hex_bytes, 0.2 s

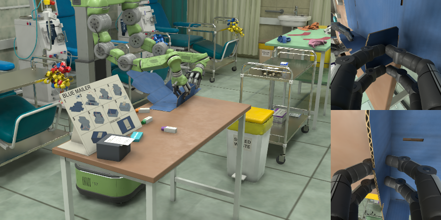R 111 749 2479, 26 94 22, -90 15 41, 0, tips 19 -7 144, 18 6 144, -18 3 143, -18 -11 143. L 179 746 2685, -32 58 -75, 23 81 53, 0, tips 18 5 146, 18 -8 145, -18 -5 146, -18 7 146. Base. Camera 794, 0 32 95, 100 0 0

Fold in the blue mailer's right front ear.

800800800800800800FFF8008008008008008008008008008008008008BC71D92E80B81C805FFF800800800800800800800800800800800800800800800
